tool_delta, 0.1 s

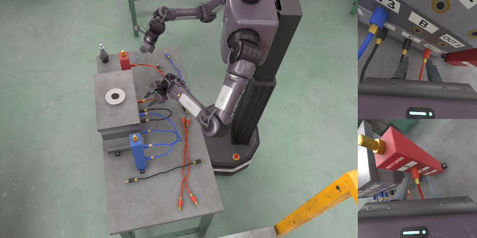R -206 1141 1086, -53 73 -44, 1 52 85, 38. L -143 1241 895, -60 80 3, -42 -34 84, 38. Base. Camera 1348, 1 85 53, 100 -1 0

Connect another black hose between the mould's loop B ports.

R493499497485512514500 L495477479520509481500
